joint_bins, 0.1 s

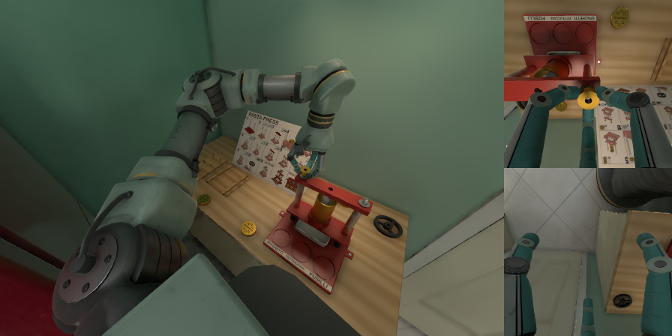R joints 81 59 -67 123 -135 134 126, 399 -289 191, 0 0 -100, 37 93 0, 142, tips 0 -82 147, 71 41 147, -71 41 147. L joints 110 41 -95 102 -113 118 145, 481 210 265, -1 1 -100, -56 83 2, 24, tips 0 20 146, 17 -10 145, -18 -10 145. Torso joints 309. Base. Head 44 39. Camera 88 58 594, 56 53 -64, 69 -72 0

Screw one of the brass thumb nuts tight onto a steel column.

128 128 128 128 128 128 128 255 128 128 128 128 128 128 128 128 128 127 128 128 128 128 127 128 17 128 128 128 128 128 128 128 128 128 128 128 128 128 128 128
